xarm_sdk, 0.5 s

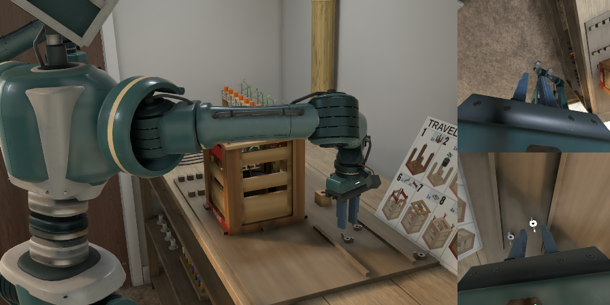R 473 -413 69, 0 0 -100, -97 26 0, 29. L 315 380 328, 0 -1 -100, 30 -96 0, 22. Base. Camera -556 -861 638, 75 58 -33, 60 -80 -4
right.set_servo_cartesian([472.7, -413.4, 68.7, 180.0, 0.2, -105.0])
right.set_gripper_position(227)
left.set_servo_cartesian([315.3, 379.8, 328.2, 179.8, 0.3, 17.2])
left.set_gripper_position(174)
base.move(0.0, 0.0, 0.0)

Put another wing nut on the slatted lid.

right.set_servo_cartesian([472.8, -414.9, 54.7, 180.0, 0.2, -105.0])
left.set_servo_cartesian([315.5, 379.7, 328.2, 179.8, 0.3, 17.2])
base.move(0.0, -0.1, 0.0)
